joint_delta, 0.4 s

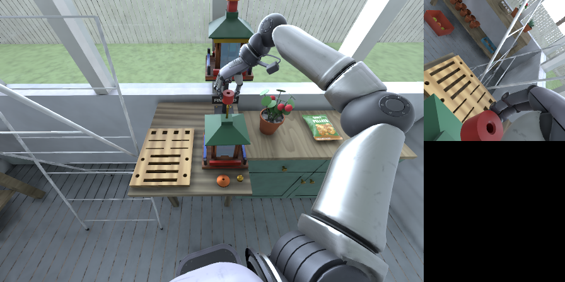R joints 124 49 66 70 -39 -79 -57, 538 -191 1135, 0 1 -100, 26 97 0, 29, tips 13 16 104, 20 59 105, 5 57 105, -8 36 47. Torso joints 772. Base. Head -15 51. Camera 125 -22 1439, 61 -17 -78, -27 -96 0

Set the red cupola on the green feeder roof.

R482493496473501502475485t501509499i500494499m499498500r500499501 B500500500
